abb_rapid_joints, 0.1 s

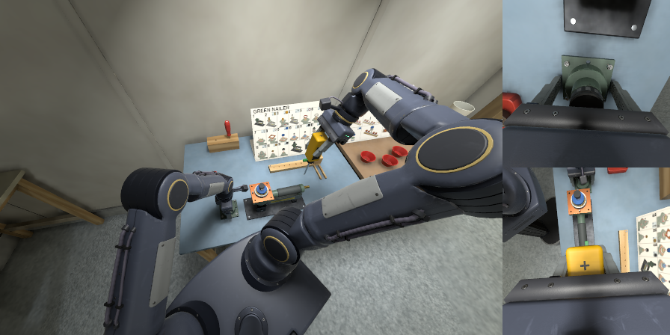R joints -7 -20 -57 96 -7 88 -113, 192 -478 1165, 20 36 -91, 87 -49 -1, 42. L joints -52 76 -4 83 -14 37 -57, 351 -182 826, 0 0 -100, -87 49 0, 88. Torso joints 583. Base. Head -41 53. Camera 28 -51 1589, 46 -39 -80, -65 -76 0
T_ROB_R: MoveAbsJ [-6.8,-19.6,-57.2,96.3,-6.7,88.3,-112.7], vmax, fine, tool0;
T_ROB_R: g_MoveTo 41.8;
T_ROB_L: MoveAbsJ [-51.7,76.1,-4.4,83.2,-14.0,37.0,-56.8], vmax, fine, tool0;
T_ROB_L: g_MoveTo 88.0;
Set_torso [583.5];
Set_base [0.0,0.0,0.0];
Set_head [-40.5,53.0];

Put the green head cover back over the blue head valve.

T_ROB_R: MoveAbsJ [-6.8,-19.6,-57.1,96.1,-6.7,88.4,-112.6], vmax, fine, tool0;
T_ROB_R: g_MoveTo 31.8;
T_ROB_L: MoveAbsJ [-51.7,76.1,-4.4,83.1,-14.0,37.1,-56.8], vmax, fine, tool0;
T_ROB_L: g_MoveTo 48.0;
Set_base [0.1,0.0,0.0];
